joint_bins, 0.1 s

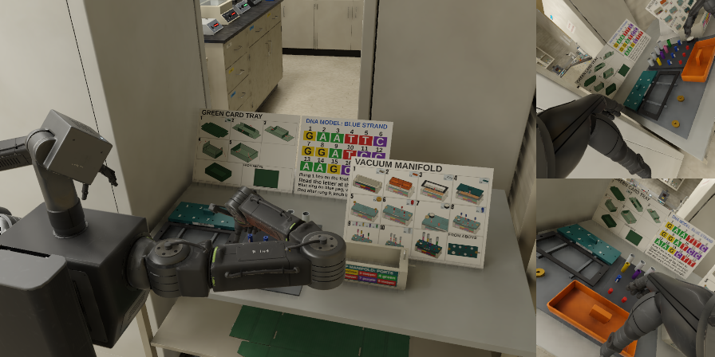R joints 90 76 -92 136 64 -65 70, 426 -217 954, -8 20 -98, 100 0 -9, 81, tips 13 -10 103, 18 89 104, 3 90 105, -11 90 102, -24 88 86. L joints 137 75 -115 137 90 -66 40, 400 206 1073, 0 0 -100, -91 42 0, 81, tips 13 10 103, 18 -89 104, 3 -90 105, -11 -90 102, -24 -88 86. Torso joints 682. Base. Camera -577 -648 1780, 82 28 -50, 30 -95 -4

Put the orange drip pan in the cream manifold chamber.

139 119 115 128 121 124 135 255 128 128 128 128 128 128 128 128 128 128 128 128 128 128 128 127 128 128 129 126 129 129 255 128 128 128 128 128 128 128 128 128 128 128 128 128 128 128 130 128 128 128
